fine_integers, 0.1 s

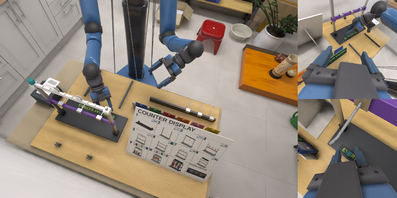R 653 12 946, 48 33 -81, 58 -81 1, 44. L 509 238 1112, 46 -69 -56, -83 -55 0, 94. Base. Camera 985 257 1763, -48 -4 -88, -18 98 5
65301,1208,94600,-26940,-8717,-8708,4355,50870,23789,111215,21496,-11548,11469,9365,0,0,0

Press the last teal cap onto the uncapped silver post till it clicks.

65339,1312,92963,-26928,-8717,-8702,4355,50797,23794,111241,21488,-11553,11479,9365,-5,-10,-3
